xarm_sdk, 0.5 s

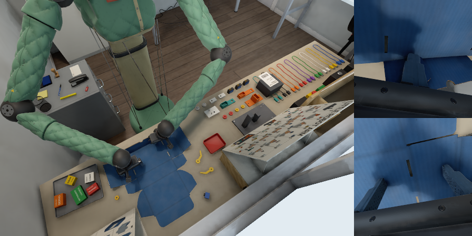R 684 -349 15, 0 0 -100, 0 -100 0, 104. L 607 -168 28, -22 -36 -91, -2 -93 38, 0. Base. Camera 1050 -217 1033, -45 22 -87, 50 86 -4
right.set_servo_cartesian([684.1, -349.4, 14.7, -179.9, 0.2, -0.1])
right.set_gripper_position(804)
left.set_servo_cartesian([607.0, -167.7, 28.0, 157.5, 11.1, -5.8])
left.set_gripper_position(0)
base.move(0.0, 0.0, 0.0)

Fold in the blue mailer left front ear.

right.set_servo_cartesian([682.4, -349.9, 2.0, -179.9, 0.2, 0.2])
right.set_gripper_position(805)
left.set_servo_cartesian([650.6, -132.1, 41.3, 158.0, 8.8, -4.5])
left.set_gripper_position(5)
base.move(-0.1, 0.0, 0.0)
